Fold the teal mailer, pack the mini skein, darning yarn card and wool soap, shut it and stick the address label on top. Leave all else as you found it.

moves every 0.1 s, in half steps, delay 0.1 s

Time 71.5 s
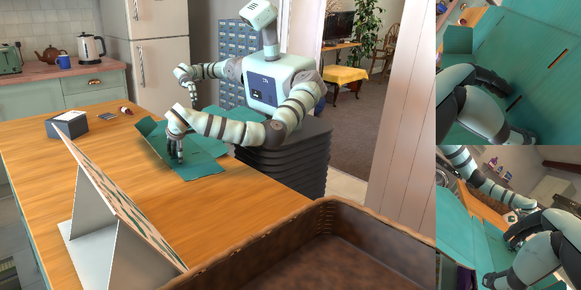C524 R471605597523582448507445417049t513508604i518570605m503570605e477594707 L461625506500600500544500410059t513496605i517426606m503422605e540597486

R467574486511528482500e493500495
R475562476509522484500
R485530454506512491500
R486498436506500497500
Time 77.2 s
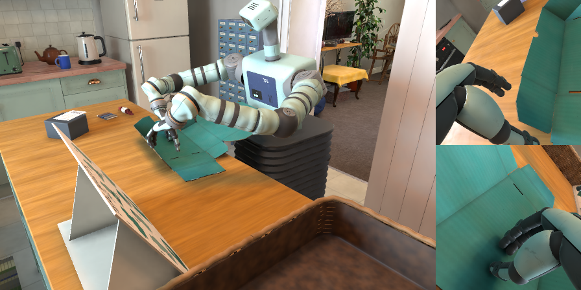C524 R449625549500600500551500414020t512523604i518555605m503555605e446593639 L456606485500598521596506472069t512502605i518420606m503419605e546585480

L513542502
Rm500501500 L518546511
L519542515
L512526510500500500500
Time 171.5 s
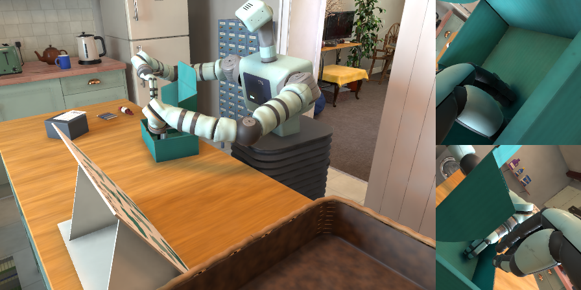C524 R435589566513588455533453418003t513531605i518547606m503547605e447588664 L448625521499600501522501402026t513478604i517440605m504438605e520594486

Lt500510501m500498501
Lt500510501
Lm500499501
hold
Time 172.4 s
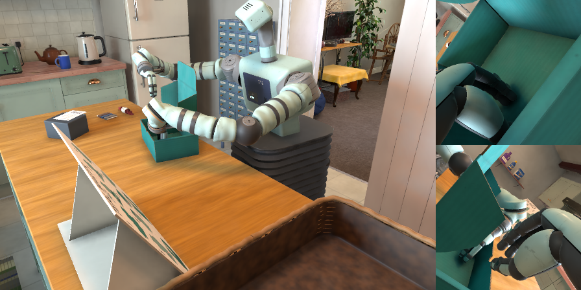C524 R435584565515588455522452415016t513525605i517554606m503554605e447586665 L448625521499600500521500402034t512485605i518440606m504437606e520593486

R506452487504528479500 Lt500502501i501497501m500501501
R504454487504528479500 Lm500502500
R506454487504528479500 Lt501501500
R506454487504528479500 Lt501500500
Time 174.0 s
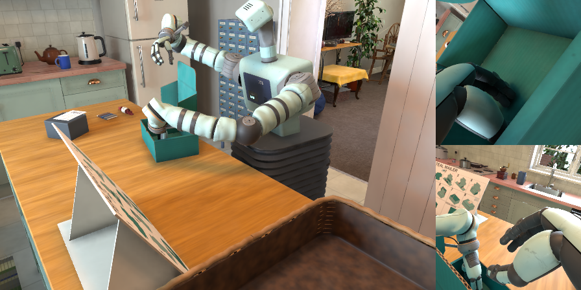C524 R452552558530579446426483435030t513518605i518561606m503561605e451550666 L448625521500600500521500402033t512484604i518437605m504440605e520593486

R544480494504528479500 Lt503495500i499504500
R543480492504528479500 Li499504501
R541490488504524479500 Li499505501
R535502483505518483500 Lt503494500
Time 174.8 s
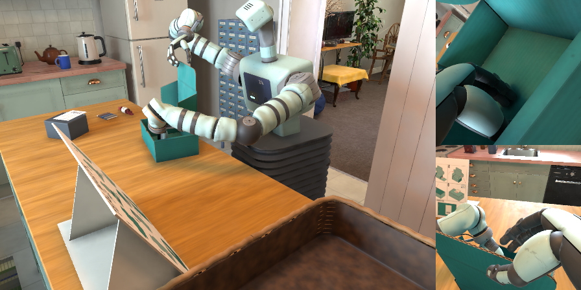C524 R467553552533574442410507458030t513518605i518561606m503561605e452538657 L448625521500600501521501402030t513482605i518438606m503439605e520593486

R510524478 Li500505499
R504510489
Li500506499
Lt501497500
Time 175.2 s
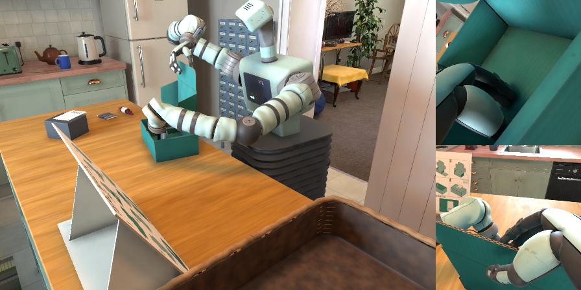C524 R469558548533574442410508458030t513518605i518561606m503561605e451539652 L448625521500600500521500402030t514481605i518438606m503439605e520593486

Rt500501500i500497500m501499500
R495500495503500495500t500506500i500493500m501494500 Li500507499
R488500490506500489500 Lt500497500
R484500489507500484500i500492499m500494500
R484500489507502482500t500505500i500492499m500494500 L503520495
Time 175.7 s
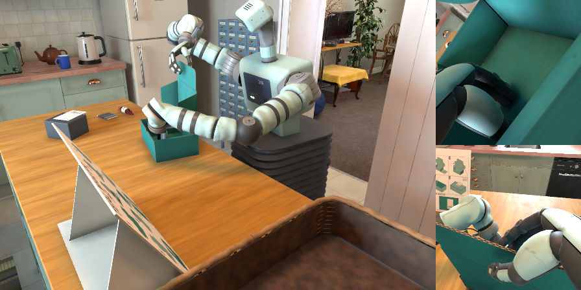C524 R468558548536574444410512458022t513522605i518556606m504557606e451539651 L448625521500600500521500402030t514482605i518438605m503439605e520593486

R484502491507502482500m500494500
R484502491507500484500t500504500i500495500m500494500
R484502489507500484500t500505500i500495500m500494500
R482502489509502484500t500505500i500495500m500494500
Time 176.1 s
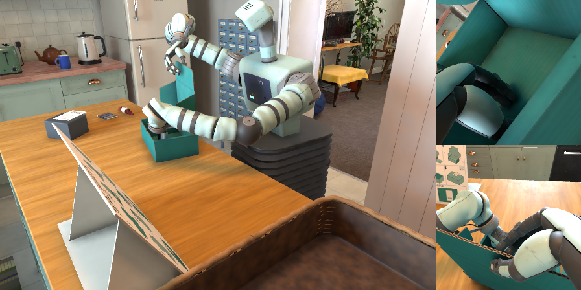C524 R465558546546572447412526459011t513526605i518548605m504550606e450540649 L448625521500600500521500402029t513481605i518440605m503439605e520593486

R482500489509502484500t500505500i500495500m500494500 Lt499498500
R484500491507500484500t500502499i499498499m500499499
R490502492504500487500t501513495i499493496m500497497
Rt503527487i498484491m500492495
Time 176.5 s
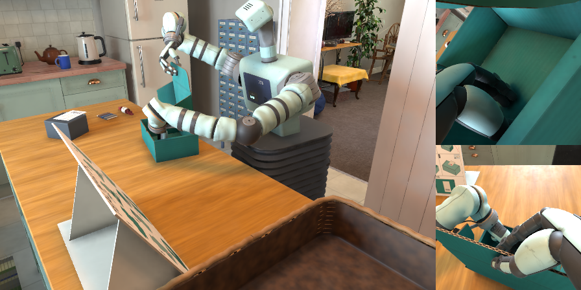C524 R461558544554569451416539462002t513529605i518543606m504545606e449541645 L448625521500600500521500402029t513481605i518440605m503439605e520593486

Rt506537477i498478486m500487492 Li499504500
R500498498t506535479
Rm500487493 Lt499499500
R500500500504500491500t506534479i498478487
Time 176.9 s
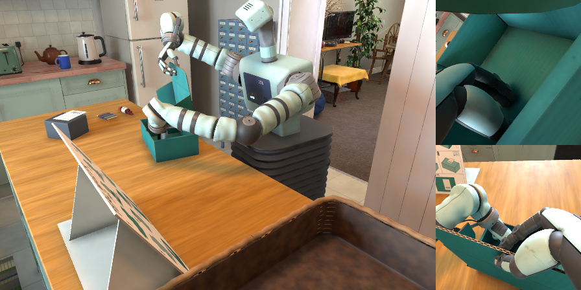C524 R461559544556567452417541462000t512533604i518541604m506544604e449541645 L448625521500600500521500402029t513481605i517441605m503439605e520593486

R502502500510500480500 Lt499499499i500503499
R504504499513500471500
R506506501514500469500
R513510506513500473500 Li500503500
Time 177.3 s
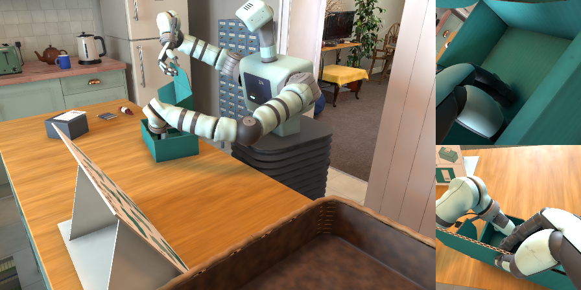C524 R462559544564563455423554465000t512532604i517541604m506544604e449541643 L448625521500600500521500402029t513482604i517440605m503439605e520593486

R524514510510500480500t507535478 Li500502500
R535520514507498484500 Lt499499501m501500501
R541526515507498484500
R544538516507500484500
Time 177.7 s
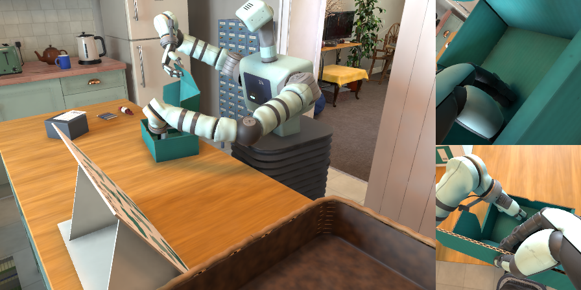C524 R467561546573555459433567470000t512532604i517540604m505543604e448542643 L448625521500600500521501402029t513482604i517440605m503439605e520594486

R546552518508500480500 Li501502501
R543560514512498475500t507536477i498480487m499491495
R534564510515498471500 Li501501501
R526560507515498471500
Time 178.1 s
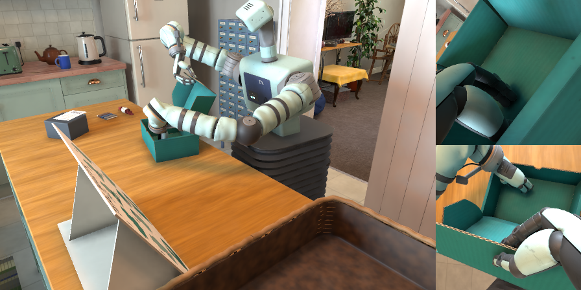C524 R477570551581546462443578474000t513532604i517541604m505542604e447546646 L448625521499600500522500402029t513482605i518441605m504440605e520593486

R521552504513498471500t505534479i498477485 Lt499499500m499499500
R517546503515500471500 Li500499500
R515544501515500471500
R512542500514500469500
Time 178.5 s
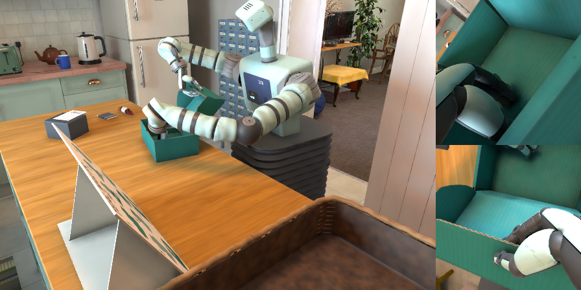C524 R482580553589530467463591483000t514533603i517542605m505542604e445553645 L448625521500600500522500402029t513482605i518441606m503440605e520593486

R512542500514500469500 Li500499500
R506522497507500484500e494528491
R493486493496500509500e500504498 Lt498500500i500498500
R488466490490500524500i498475484
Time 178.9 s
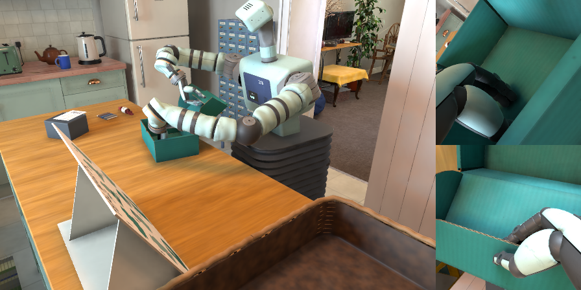C524 R484587554594515469481598491000t514533603i517543605m505542604e443560644 L448625521500600500521500402029t513482604i518441605m503439605e520593486

R488460490488500531500
R488458490488500531500
R486456490487500529500 Li501498501m501500501
R486456490487500529500
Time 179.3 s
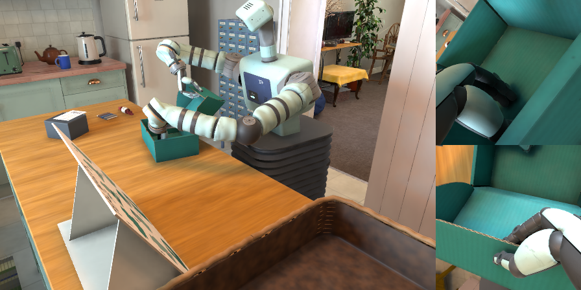C524 R481579552589531467462591483000t514534603i517543605m505542604e444554644 L448625521500600500521500402029t513482604i518440605m503439605e520593486

R486454490487500529500
R488454492487500529500 Li500497501
R488458492489500527500
R493470493491500518500 Lt497501501
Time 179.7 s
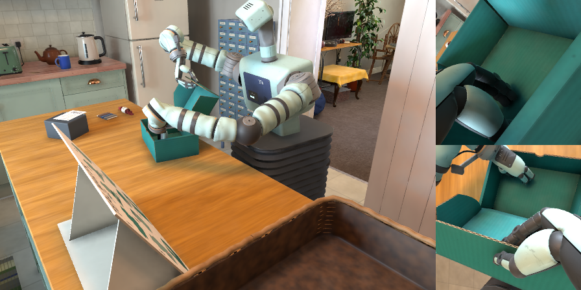C524 R477570551581546463444579475000t514534603i517542605m505543604e446547645 L448625521499600500522500402029t513482604i518440605m504439605e521593486

R497486494
Li500497501
Lm500501500
L500500498500500500500i500496500
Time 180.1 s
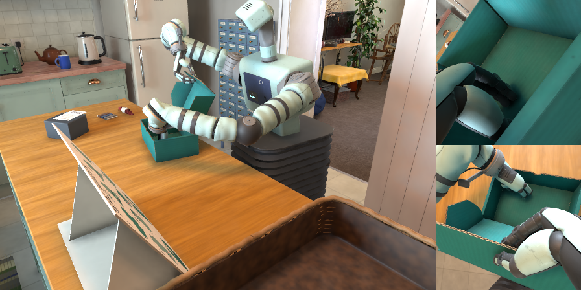C524 R476567550577551461438573472000t513533603i517542605m505543605e447545646 L448625521499600500522500402029t513481605i518440605m504439605e521593486

Lt497502500
hold
Li500499500
Li500501500
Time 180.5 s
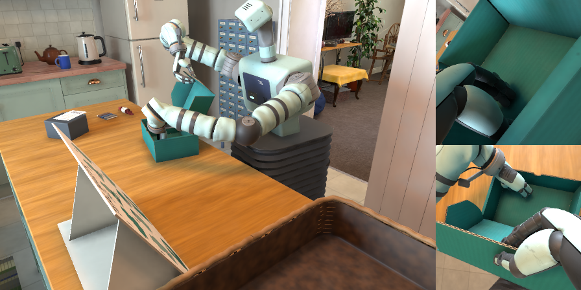C524 R475567550577550461438573472000t513533603i517542605m505543605e447545646 L447625521500600500522500402031t512482605i518437605m504440605e520593486

R502498502t505533480 L502496502t499501500i500502500
Li500503500
Lt501500500
Li500501500
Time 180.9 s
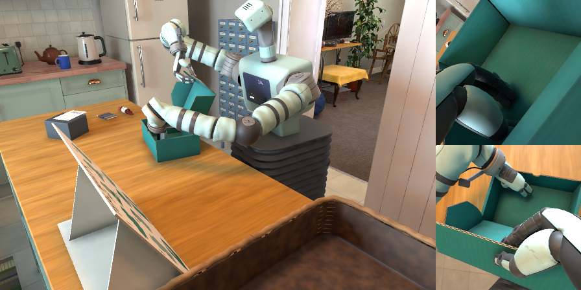C524 R476567550577550461438573472000t513533603i517542605m505543605e447545646 L447624521500600500522500402031t511482605i518438605m504440605e520593486

Rt505532481i498477485 L504498499
R502498502500500502500t502516493i499488494m500495497 Lt501505500i500495500m500494500
R502498502498498502500t500499500i500501500m500501500 Lt501507500i500493500m500493500
R502498502498498502500
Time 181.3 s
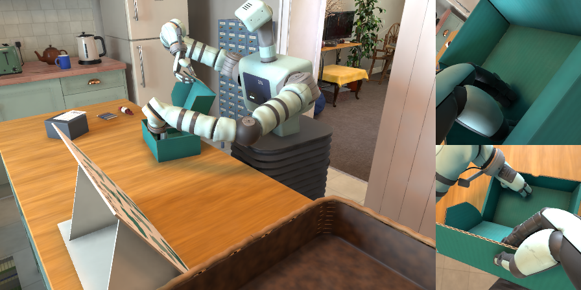C524 R476567550577551461438573472000t513533603i517542604m505543604e447545646 L448624521500600500522500402031t512483605i518439605m504439605e521593486

R502498502498500502500t500499500i500502500m500502500 L502498502
R503496504499500504500t500499500i500502500m500502500
Rt500498500i500503500m500503500 Lm500499500
R502496502498498502500t500491500i500512500m500510500
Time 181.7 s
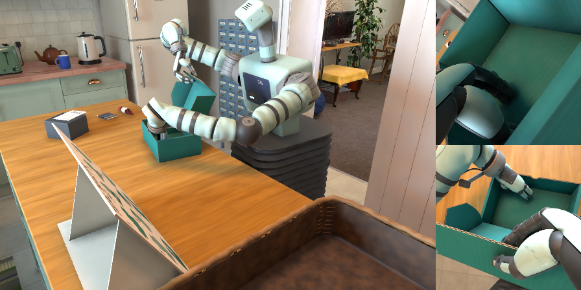C524 R476566550576552461436571471002t513530604i517545605m505545605e448544646 L447624521500600500522500402043t513489605i518433605m504433605e521593486

R502496502498498502500t500486500i500516500m499515500
R489488508498500502500t500482501i500519501m499516501 L502490502500502500500
R471476518t500487501m499514501 L504476501
R453472533500500502500i500508500 L503454506500504500500
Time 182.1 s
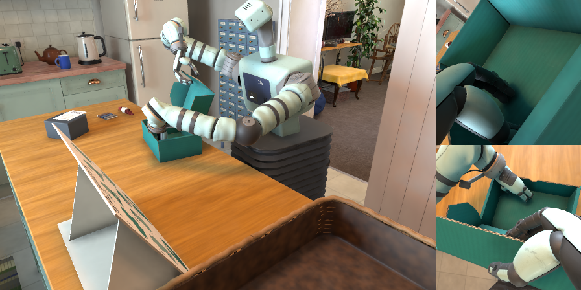C524 R475565551575553461435570470028t513519604i517559605m504559605e448544647 L448624521500600500521500402044t513489605i518433605m504432605e520592486

R440474548501498506500 L501432508500506500500
R436488561501494508500 L501422508500506500500
R440508568502492512500 L501424508500504500500
R442520572503494514500 L501436506500504500500
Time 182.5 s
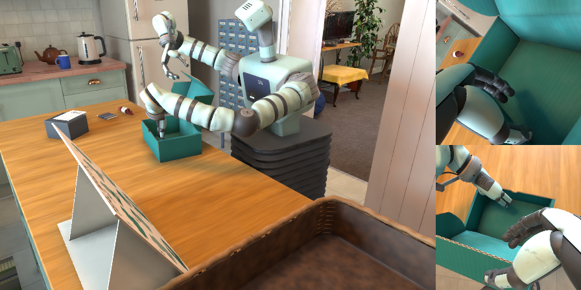C524 R462561561574556463433568469043t513511605i517567605m504567606e449545656 L448611522499600500517500402044t513489605i518433605m504432605e518585486

R445522574503494514500 L503450504
R447522573503492514500 L502470502
R444524572503492516500 L502486500
R444526570503492516500
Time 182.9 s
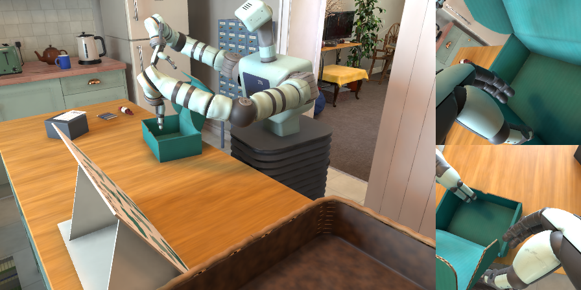C524 R449567577570563467429561466043t513511605i517567605m504567606e452549669 L447600523499600500516500401044t513489605i518433605m504432605e517578487

R444528568503492514500
R443532564503490518500
R441534562504488524500
R442536560505486526500
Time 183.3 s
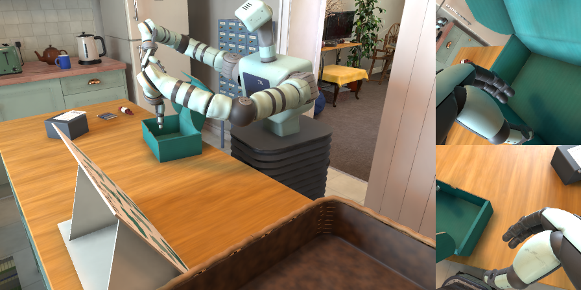C524 R435574593564572472424553462044t513511605i517567605m504567606e456552678 L447600523500600500516500401044t513489605i518433605m504432605e516578487

R442538558503486528500
R441542554503486528500
R441542552505486528500
R441544552505486528500
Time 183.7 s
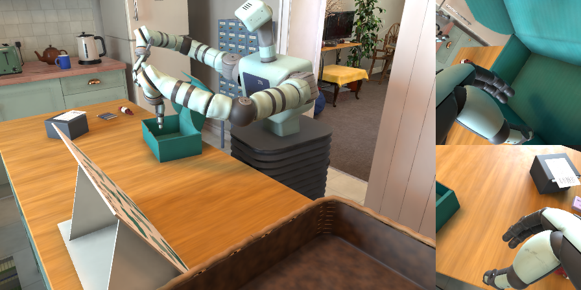C524 R420583606551584480419538455044t513511605i517567605m504567606e460556684 L447600523500600500516500401044t513489605i518433605m504432605e516578487

R441544552503486528500
R443544552504484530500
R443546552506484529500
R441544552505486528500
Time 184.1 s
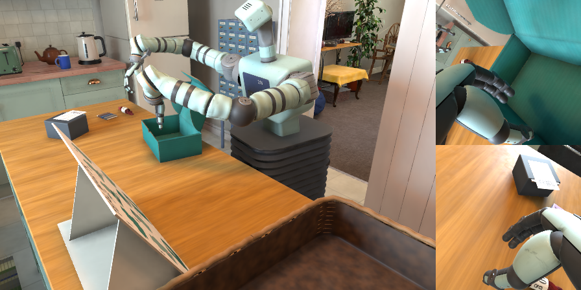C524 R406594618534593488419522446044t513511605i517567605m504567606e462559688 L447600523500600500516500401044t513489605i518433605m504432605e516578487

R441544554503486528500
R445544551503486526500
R450540546503488524500
R460530536504490520500
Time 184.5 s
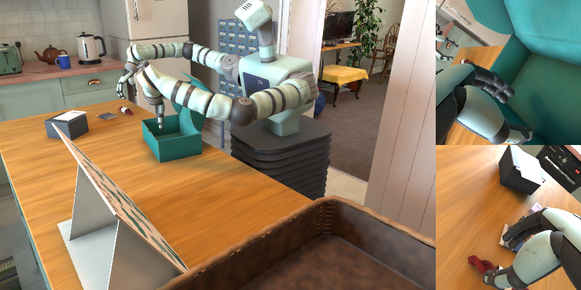C524 R392605630516598493422508438044t513511605i517567605m504567606e463562690 L447600523500600500516500401044t513489605i518433605m504432605e516578487

R474518523503494516500
R488508512
R499500504501500504500
hold
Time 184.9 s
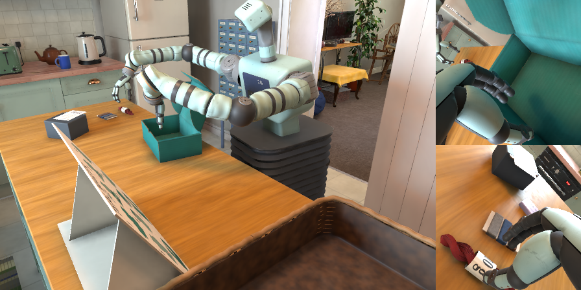C524 R384611636505600495425500434044t513511605i517567605m504567606e463565691 L447600523500600500516500401044t513489605i518433605m504432605e517578487

hold
hold
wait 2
R506494499 L508496499
L510496498
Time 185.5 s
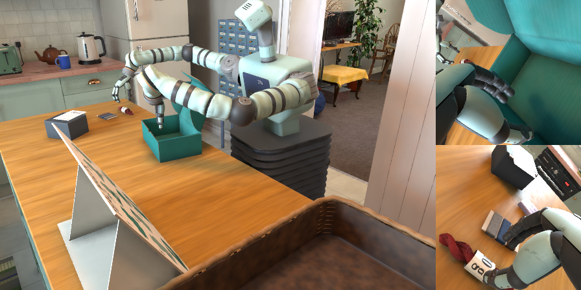C524 R384611636504600495425500434044t513511605i517567605m504567606e463565691 L447600523500600500516500401044t513489605i518433605m504432605e516578487

hold
hold
hold
R504518499500498500500t500497500i500503500m500504500
R504540499500496500500e491514496
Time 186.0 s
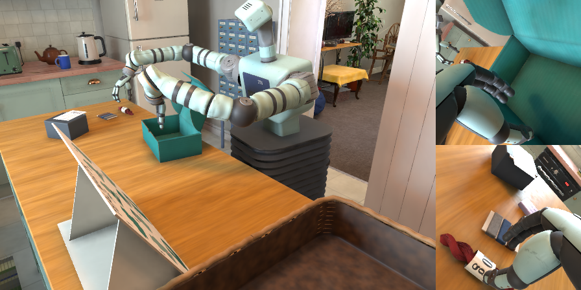C524 R384610636504600495425500434044t513511605i517567605m504567606e463565691 L448600523500600500516500401044t513489605i518433605m504432605e517578486

R502544500e491512494
R502536500e495516495
R504532499e493516495
R504528499e493516495
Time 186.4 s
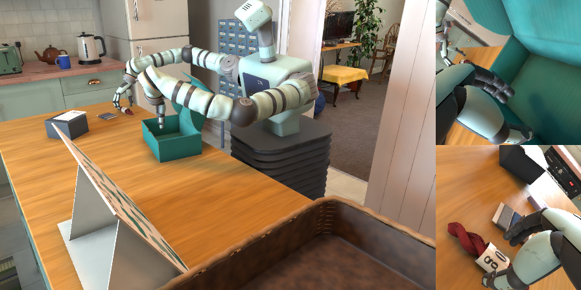C524 R384620636505600495426500433049t513508605i517570605m504571606e462567691 L448600523500600500516500401044t513489605i518433605m504432605e517578486

R504516499
hold
hold
hold
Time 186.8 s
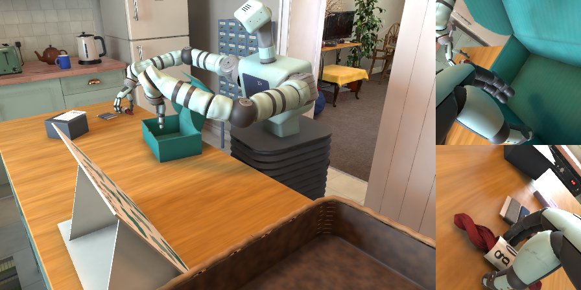C524 R384624636505600495426500433050t513508605i517570605m504571606e462569691 L448600523500600500516500401044t513489605i518433605m504432605e517578486

Rt500503500i500497500m500497500 L512476488500494500500
Rt500508500i500491500m500491500 L517454474502486502500
Rt500512500i500488500m500488500 L524434465505478503500
Rt500511500i500488500m500487500 L531420458507474503500
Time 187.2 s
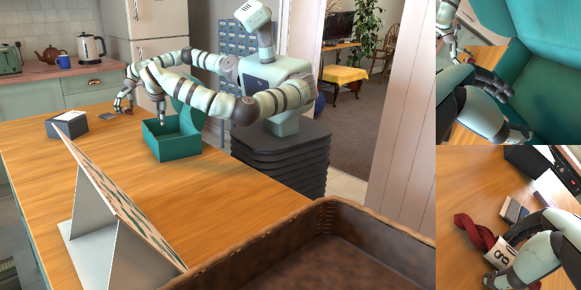C524 R384624636505600495426500433045t513510605i517568605m504568606e462569691 L449595520499600500521501402044t513489605i518433605m504432605e519576483

Rt500511500i500488500m500487500 L534414453507472505500
Rt500510500i500495500m500494500 L532412453505472505500
Rt500505500i500495500m500494500 L530414454505472503500
Rt500505499i500497500 L529420458507474503500
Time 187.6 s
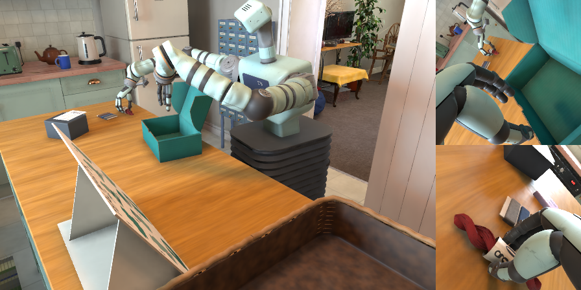C524 R385624636505600495426500433018t513523605i517554605m504553606e462569691 L456577510495600504541506409044t513489605i518433605m504432605e528568476

Rt500505498i500496499m500496499 L524438467505480503500
Rt500510497i500492498m500495498 L518456476502486502500
Rt501514496i500490497m500494498 L512476486
Rt501512496m500495498
